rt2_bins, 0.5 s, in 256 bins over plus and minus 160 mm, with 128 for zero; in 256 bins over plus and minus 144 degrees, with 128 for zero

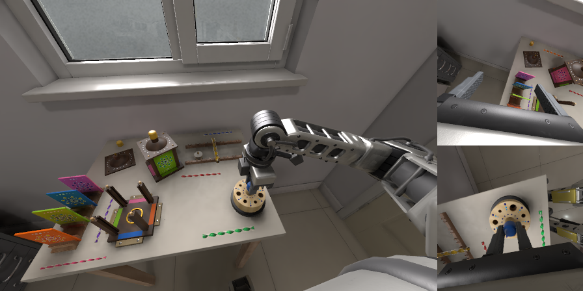R 326 -174 89, 0 0 -100, -99 12 0, 25. L 392 420 255, 64 1 -77, 2 -100 0, 110. Base. Camera 120 -21 473, 71 -18 -68, -25 -97 0

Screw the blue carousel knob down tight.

0 128 128 128 128 128 128 163 128 128 128 128 128 128 0 128 128 128
